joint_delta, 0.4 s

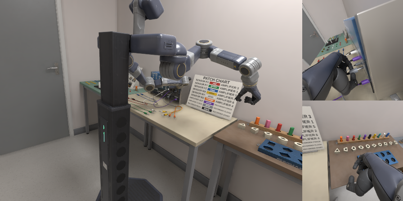R joints 0 109 98 104 -73 -86 -60, 419 -440 249, 11 42 -90, 81 -57 -17, 11, tips 17 29 106, 17 66 107, 6 43 74, -10 40 66, -22 39 60. L joints -1 55 -42 47 -22 -102 119, 654 220 111, 35 26 -90, 4 -96 -26, 1, tips 18 -35 105, 19 -58 107, 6 -45 62, -10 -43 55, -22 -42 50. Torso joints 615. Base. Camera -515 -715 496, 65 70 -30, 74 -67 6

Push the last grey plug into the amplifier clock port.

R499499501498500501502499t500499500i500500500m500500500r500500500l500500500 L492513504474503514503499t502485492i502514492m500500501r500500501l501500501 B500500500
